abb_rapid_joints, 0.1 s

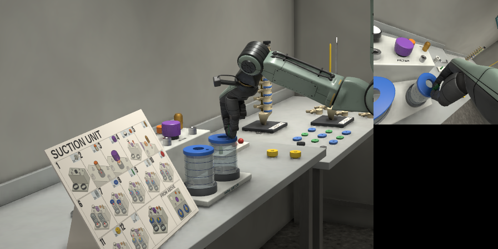R joints 0 -8 120 -31 -86 51, 483 -94 158, 5 -3 -100, 57 -82 6, 0, tips 18 46 147, 21 72 150, 8 54 76, -13 52 67. Torso joints 779. Base. Camera -26 1564 568, 35 -91 -22, -93 -35 -4
MoveAbsJ [-0.3,-8.2,120.2,-31.5,-86.3,50.6], vmax, fine, tool0;
g_MoveTo 0.0;
Set_thumb [18.1,45.5,146.6];
Set_index [21.2,71.9,150.1];
Set_middle [8.2,54.2,76.2];
Set_ring [-13.4,51.5,67.4];
Set_torso [779.2];
Set_base [0.0,0.0,0.0];

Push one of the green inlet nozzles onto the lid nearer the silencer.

MoveAbsJ [-0.4,-8.2,119.1,-31.7,-86.4,50.5], vmax, fine, tool0;
g_MoveTo 0.4;
Set_thumb [21.2,57.3,143.4];
Set_index [23.4,56.5,144.7];
Set_middle [8.1,53.3,76.7];
Set_ring [-13.3,50.7,68.0];
Set_torso [777.4];
Set_base [0.2,0.0,0.0];
